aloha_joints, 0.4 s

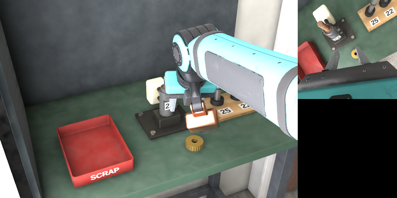R joints -8 -14 118 -5 51 -164, 591 56 935, 42 -1 -91, -10 -99 -3, 51. Camera -114 244 1453, 82 -11 -56, -16 -99 -3
[-0.135, -0.253, 2.067, -0.090, 0.896, -2.858, 0.46]

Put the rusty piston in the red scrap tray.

[-0.215, -0.283, 2.103, -0.380, 0.503, -2.642, 0.30]
